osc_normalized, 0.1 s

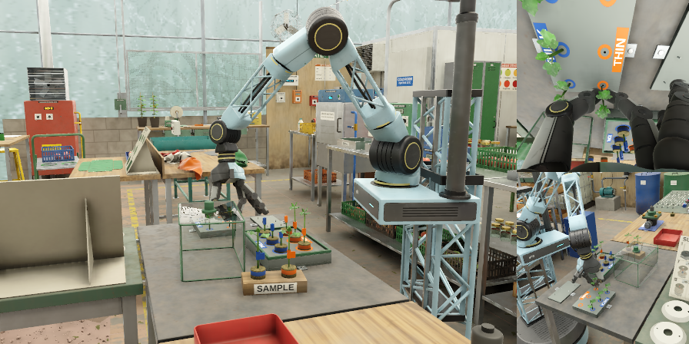R 629 65 65, -5 19 -98, -96 -29 -1, 0, tips 0 -13 176, 30 115 165, 0 9 178, -30 115 164. Base. Camera 549 1517 451, -1 -99 -16, -100 1 -1

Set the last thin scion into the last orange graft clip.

[-0.062, 0.041, 0.081, -0.002, 0.015, -0.001, 1.00, 0.000, 0.000, 0.000, 0.000, -0.016, 0.009, 0.000, 0.000, 0.000, 0.000, -0.014, 0.007, 0.000, 0.000, 0.000]
